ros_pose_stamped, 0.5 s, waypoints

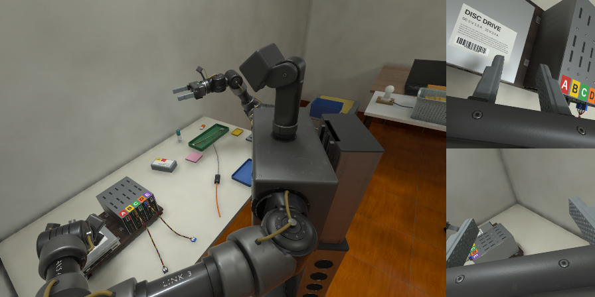R 481 -438 429, 88 48 -7, 47 -88 -7, 110. L 668 128 172, 42 -55 -73, -39 -83 40, 40. Base. Camera 139 515 813, 12 -80 -59, -99 -11 -6
right_pose: {position: {x: 0.4809, y: -0.4379, z: 0.4289}, orientation: {x: -0.715, y: -0.155, z: -0.655, w: 0.191}}
right_gripper: {position: 0.1100}
left_pose: {position: {x: 0.6677, y: 0.1282, z: 0.1721}, orientation: {x: 0.919, y: -0.139, z: 0.266, w: 0.257}}
left_gripper: {position: 0.0399}
base: {forward: 0.0000, left: 0.0000, turn_left: 0.000}

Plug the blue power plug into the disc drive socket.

right_pose: {position: {x: 0.4811, y: -0.4376, z: 0.4291}, orientation: {x: -0.715, y: -0.154, z: -0.655, w: 0.191}}
left_pose: {position: {x: 0.5926, y: 0.0831, z: 0.1827}, orientation: {x: 0.843, y: 0.078, z: 0.286, w: 0.449}}
base: {forward: -0.0001, left: 0.0000, turn_left: 0.000}
